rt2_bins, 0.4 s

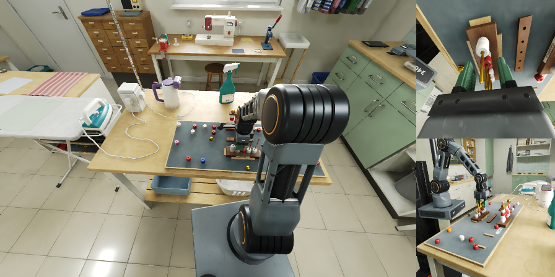R 426 -66 95, 0 0 -100, 97 -23 0, 44. Base. Camera 16 154 672, 63 -10 -77, -16 -99 0

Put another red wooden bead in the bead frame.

0 128 167 177 128 128 128 135 128 128 128
